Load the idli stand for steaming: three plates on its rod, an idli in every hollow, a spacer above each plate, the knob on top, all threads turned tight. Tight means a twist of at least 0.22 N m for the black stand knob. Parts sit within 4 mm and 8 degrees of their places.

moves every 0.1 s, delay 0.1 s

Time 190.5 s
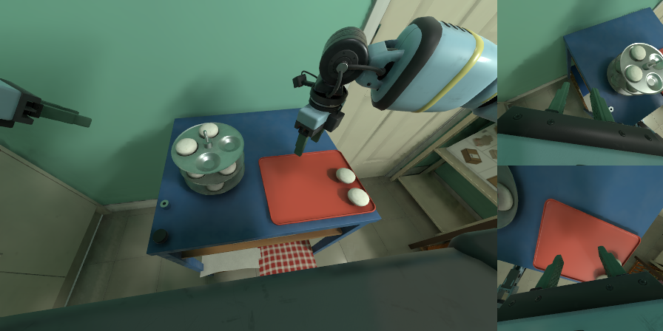C552 R544586329500600501574500568066e613535293 L409558326530580552587500451040e359535230

R553511489499504500500
R552511490500504500500
R550515490500503500500
R544517492500503499500
R528519495
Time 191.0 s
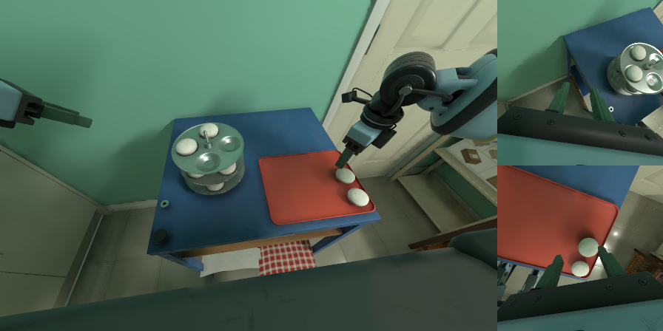C552 R571594324500600500578500562066e632540275 L409558326529580552587500451040e359535231

R510517498
R502511500
hold
hold
hold
hold
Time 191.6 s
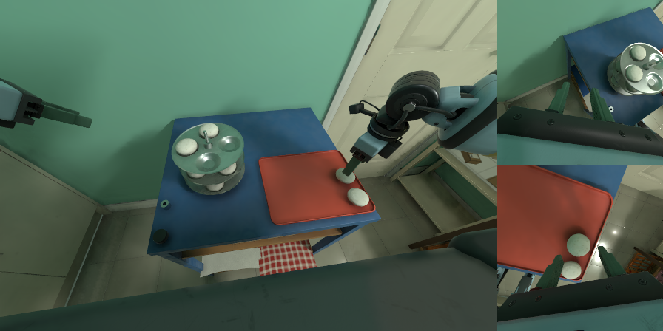C552 R574599323500600500578500562066e633541273 L409558326529580552587500451040e359535231

R499508499
R498516499
R499522500
R499523500e499502502
R499518500e499501502
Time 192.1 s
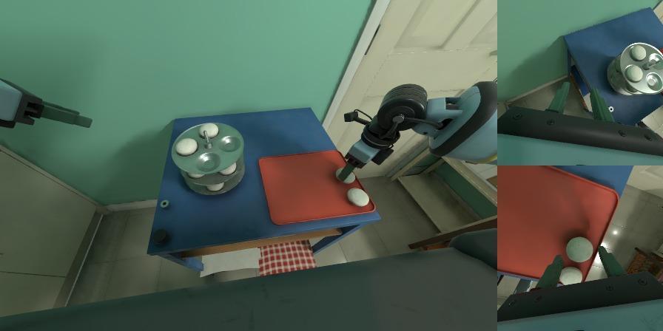C552 R574607323500600500578500562066e633543274 L409558326529580552587500451040e359535230

R500511500
R500506500
hold
R500500500
R500500500500500500483
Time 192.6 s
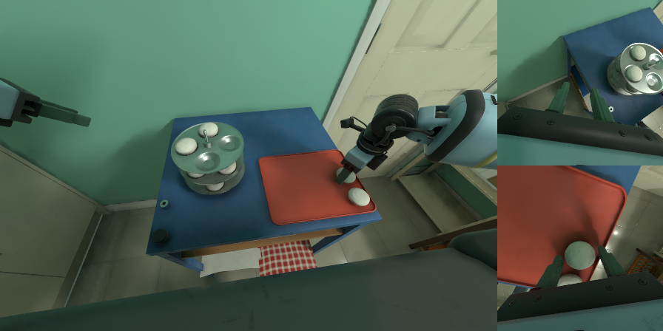C552 R573610323500600500578500562066e633543274 L409557326529580552587500451040e359534230

hold
hold
R500500500500500500492
hold
hold
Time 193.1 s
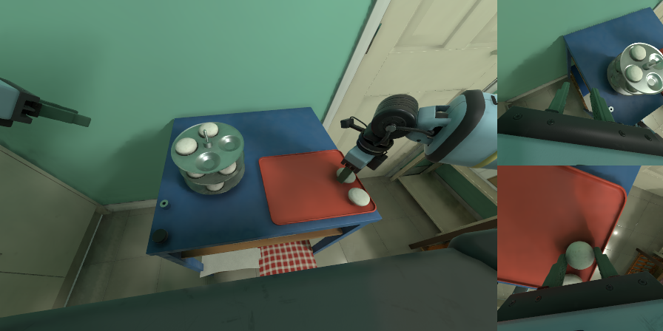C552 R573610323500600500578500562050e633543274 L409557326529580552587500451040e359534230

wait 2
R500486500500500500508
R496472500
R482467498500499500500
R466469497499498500506
R456475497500497500500
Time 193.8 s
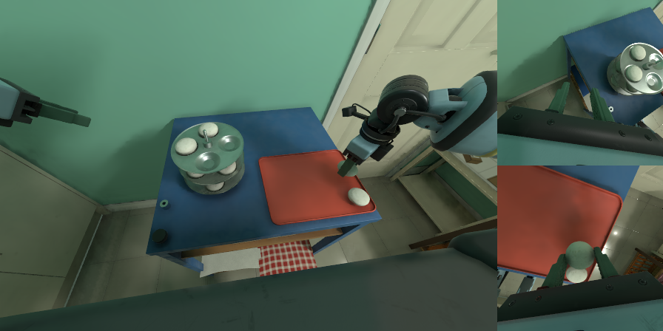C552 R566597322500600500578500563051e630540278 L409557326529580552587500451040e359534231

R450481497500496500500
R449484496500496500500e468488531
R449484496500496501500
R448483496500496501500
R448484496500496500500
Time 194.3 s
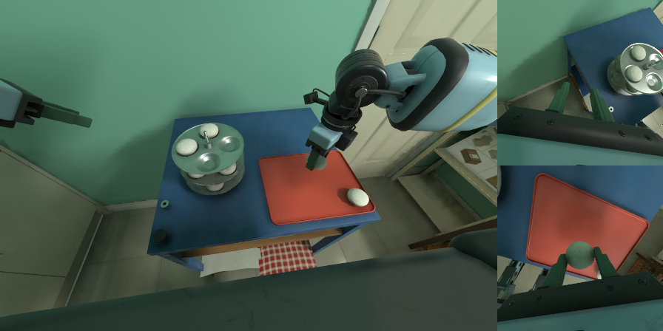C552 R538588320500600500573500569051e611535295 L409558326529580552587500451040e359535231

R449484496500496500500
R449483496500496501500e457487521
R449483496500496501500e454485517
R449483496500496500500e454486514
R449484496500496500500
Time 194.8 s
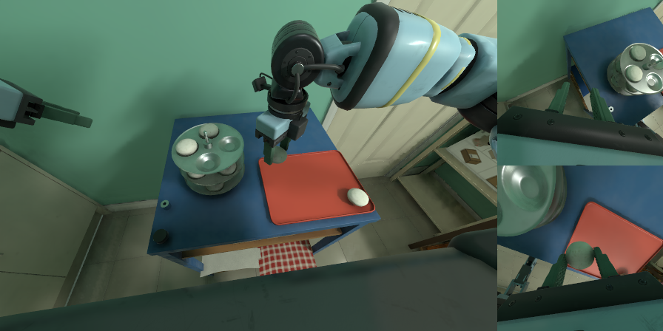C552 R510579317500600500567500574051e586528305 L409558326529580552587500451040e359535231

R449484496500496501500
R449484495500496501500
R449484496501496500500
R451485496501497500500
R456490496500497501500
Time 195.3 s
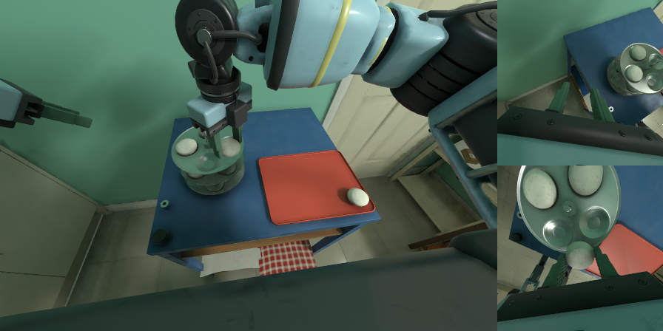C552 R482570314501600500562500579051e559523307 L409558326529580552587500451040e359535231

R471501497
R487510499500499500500
R497510501
hold
R500500500
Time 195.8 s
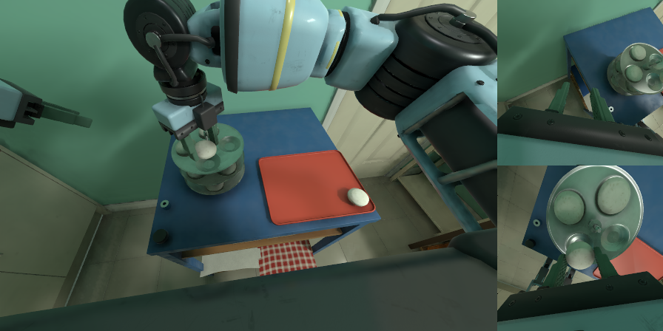C552 R474572314500600500560500580051e551525307 L409558326529580552587500451040e359535231

hold
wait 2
R500511500e500503501
R499521499e501507501
R499523499 Le500501500
R500518499500500500516
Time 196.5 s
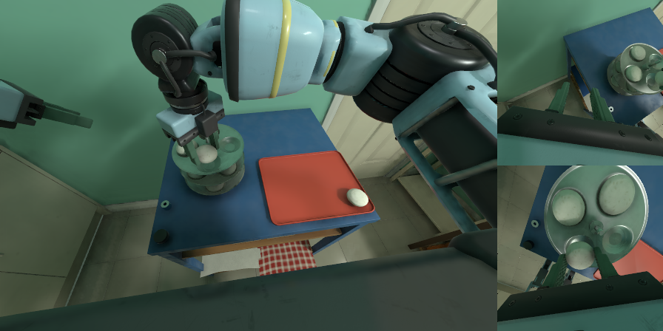C552 R474578313501600500560500580051e551526307 L409558326529580552587500451040e359534230

R500507500
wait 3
R500500500
hold
hold
R500486500
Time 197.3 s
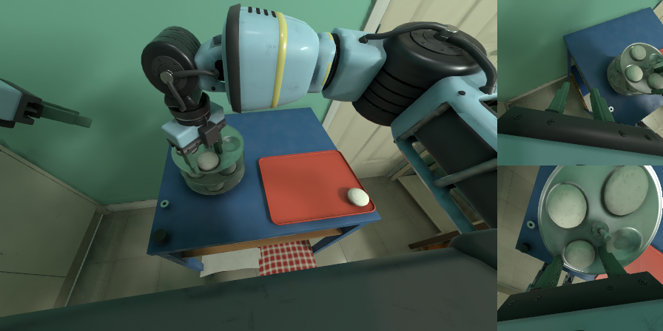C552 R473581313500600500560500580067e551528307 L409558326529580552587500451040e359534230

R504474500
R521478498500501500500
R539492496500503500500
R550502496500504500500
R553508495500504500500
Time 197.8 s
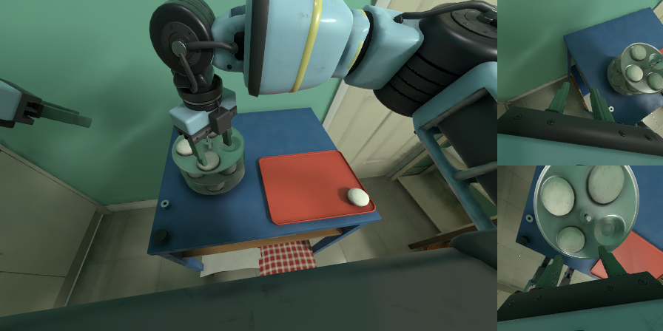C552 R485574312500600500562500578067e566525308 L409558326530580552587500451040e359534230

R554511495500504500500
R554512495499503500500
R554512495499503499500
R553512495499504499500e550505484
R553511495500504499500
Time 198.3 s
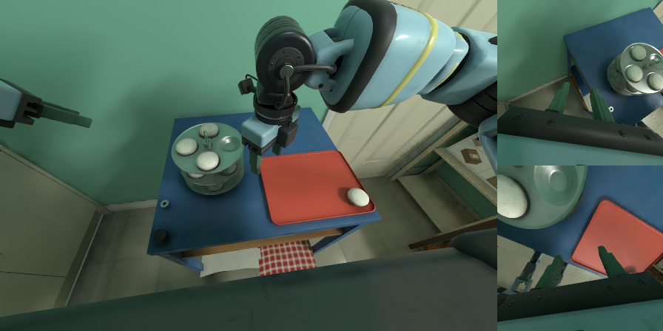C552 R515580310500600500567500574067e595529302 L409558326530580552587500451040e359534230

R553510495500504500500
R554512495499504500500
R554511495499503499500
R553511495500503499500
R553511495500504500500e542506460
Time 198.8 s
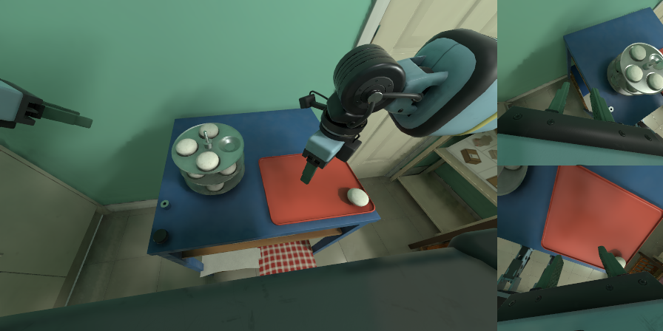C552 R544586308500600500572500569067e622536286 L409558326529580552587500451040e359534230

R553511494500504500500
R552511495500504499500
R549514495500504499500
R543518496499503499500
R526519498
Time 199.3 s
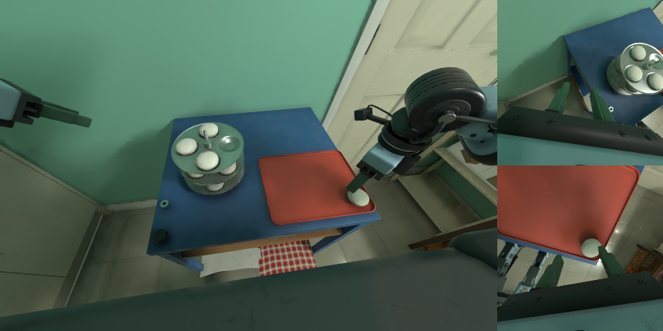C552 R572592305500600500577500563067e639540263 L409558326530580552587500451040e359534230

R510517499
R502510500
hold
hold
R500500500
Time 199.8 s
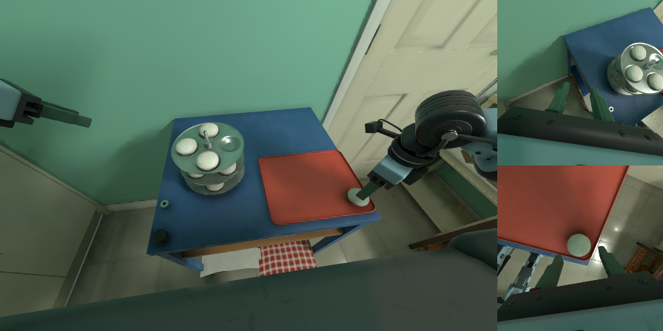C552 R577598305500600500578500563067e640542261 L409558326529580552587500451040e359534230

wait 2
R499508500
R499517499
R499522499
R499523499
R499518500
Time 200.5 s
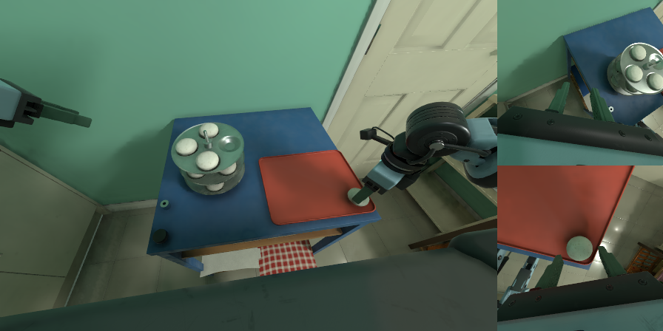C552 R576606305500600500578500563067e640544261 L409558326529580552587500451040e359534230

R500512500
R500506500
hold
hold
R500500500501500500482
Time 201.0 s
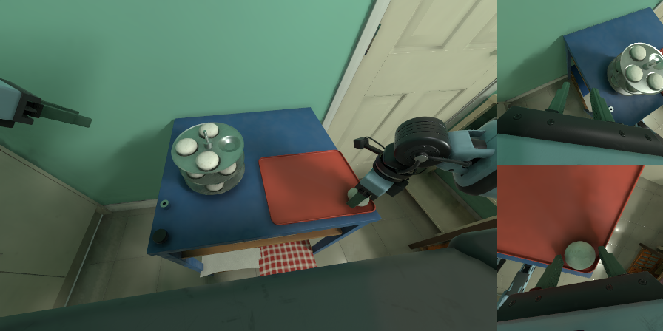C552 R576610305500600500578500563067e640545262 L409558326529580552587500451040e359534230

hold
hold
hold
hold
hold
